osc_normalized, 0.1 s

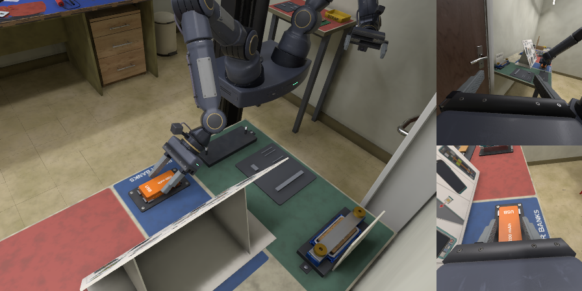R 306 -711 35, -1 -81 -59, -100 2 0, 56. L 392 79 246, 44 -89 -7, -90 -44 0, 110. Camera 782 -969 690, -51 51 -69, 65 76 7

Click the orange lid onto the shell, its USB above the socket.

[-0.004, 0.028, 0.115, 0.000, 0.000, 0.000, -0.74, 0.000, -0.002, 0.000, 0.000, 0.000, 0.000, -1.00]
